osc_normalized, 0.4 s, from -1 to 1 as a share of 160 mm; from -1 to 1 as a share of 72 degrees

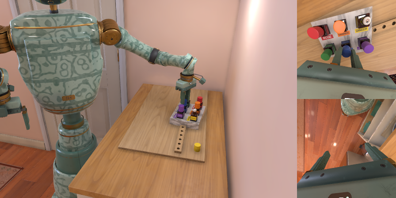R 345 -224 1028, 0 0 -100, 0 100 0, 110. L 268 571 971, -1 0 -100, 38 -93 0, 26. Base. Camera 1207 11 1526, -83 32 -45, 35 94 0

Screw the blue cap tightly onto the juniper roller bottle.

[0.000, 0.000, 0.000, 0.000, 0.000, 0.000, -1.00, 0.001, -0.002, -0.003, -0.004, 0.001, -0.580, 0.58, 0.000, 0.000, 0.000]
